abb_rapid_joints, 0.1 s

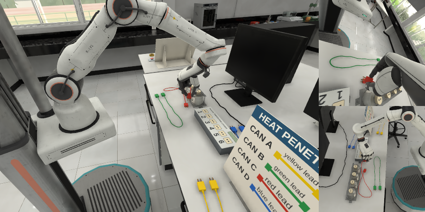R joints 18 40 81 -122 -96 53, 634 -80 120, 24 5 -97, -53 84 -9, 7, tips 23 48 177, 22 88 178, 10 64 89, -14 61 79, -31 60 72. Torso joints 533. Camera 75 -687 590, 42 71 -56, 85 -53 -4
MoveAbsJ [18.0,40.3,80.7,-121.7,-95.7,53.0], vmax, fine, tool0;
g_MoveTo 7.1;
Set_thumb [22.7,47.6,177.0];
Set_index [21.7,87.9,178.5];
Set_middle [9.6,64.1,89.1];
Set_ring [-14.1,61.2,79.4];
Set_little [-31.3,59.7,72.2];
Set_torso [533.3];

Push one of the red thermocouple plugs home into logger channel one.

MoveAbsJ [25.0,36.3,88.8,-112.7,-88.0,39.8], vmax, fine, tool0;
g_MoveTo 0.0;
Set_thumb [23.8,63.4,172.2];
Set_index [23.7,72.2,173.6];
Set_middle [9.5,64.1,89.1];
Set_ring [-14.3,61.6,79.1];
Set_little [-30.8,59.7,72.3];
